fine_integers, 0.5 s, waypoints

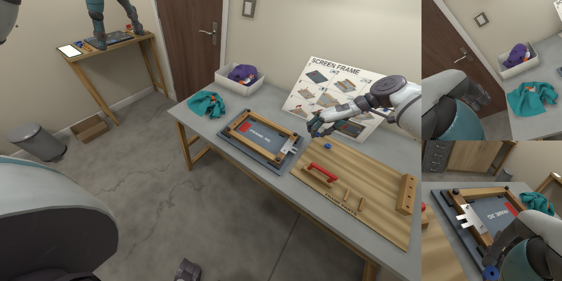R 827 -199 85, 2 0 -100, -26 97 0, 17, tips 22 38 153, 34 76 155, 9 75 154. L 541 517 446, 0 0 -100, -100 0 0, 119, tips 21 13 152, 30 -130 154, 6 -130 154. Base. Camera 198 35 601, 55 29 -78, 46 -89 0
82723,-19934,8462,-4106,30983,1,1733,2158,3775,15311,3414,7585,15497,861,7510,15407,54115,51677,44592,-22216,22196,4,11900,2136,1350,15194,2991,-12958,15360,574,-13009,15448,0,0,0

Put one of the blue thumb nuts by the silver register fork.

79740,-15966,8864,-14518,27819,-34,235,2259,4977,15008,3279,6818,15276,839,7019,15209,54076,51717,44549,-22219,22205,-16,11900,2136,1350,15194,2991,-12958,15360,574,-13009,15449,16,11,3
